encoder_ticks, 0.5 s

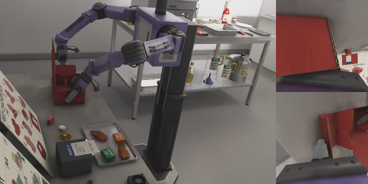R joints 88 52 63 85 -29 -54 22, 535 -192 878, 2 63 -77, 3 77 63, 0. L joints 92 33 57 107 -123 -79 114, 555 145 876, 65 15 -74, 3 97 23, 24. Torso joints 801. Base. Camera 755 1462 1603, -36 -82 -44, -93 34 13
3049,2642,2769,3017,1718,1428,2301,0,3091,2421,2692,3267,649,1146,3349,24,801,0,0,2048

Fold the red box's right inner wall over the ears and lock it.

3244,2516,2644,3088,1582,1414,2596,38,3076,2401,2684,3247,632,1123,3373,0,800,0,0,2048
